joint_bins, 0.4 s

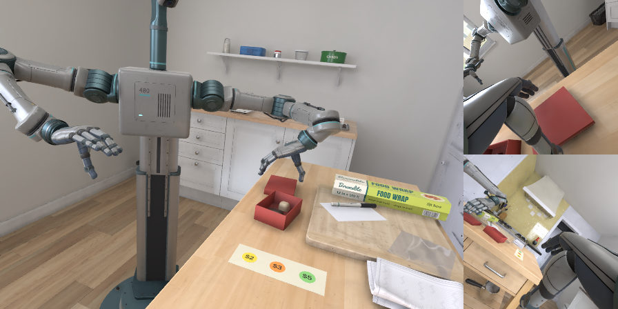R joints 132 71 32 124 53 -21 -135, 500 -82 123, 37 60 -71, 37 61 70, 93, tips 15 -10 122, 21 103 119, 4 105 123, -13 105 119, -28 102 98. L joints 144 94 37 94 -9 -134 -60, 363 430 51, 0 0 -100, 45 89 0, 93, tips 15 17 118, 21 -111 115, 4 -112 119, -12 -113 116, -29 -108 93. Torso joints 801. Camera 1192 103 382, -94 17 -30, 15 98 10

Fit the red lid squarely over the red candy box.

128 128 128 128 128 128 128 255 128 128 128 128 128 128 128 128 128 128 128 128 128 128 128 123 126 114 124 108 155 97 255 128 128 128 128 128 128 128 128 128 128 128 128 128 128 128 128
